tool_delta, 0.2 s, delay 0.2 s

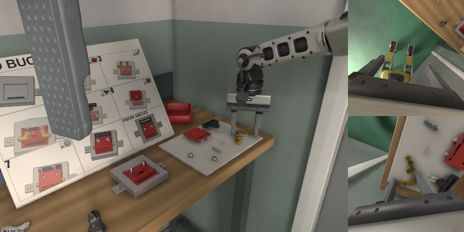R 194 351 635, 0 100 -1, -97 0 22, 51. L -80 49 59, 0 100 0, 45 0 89, 110. Camera 369, -1 42 91, 100 3 0

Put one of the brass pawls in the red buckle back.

R500500500500500500479
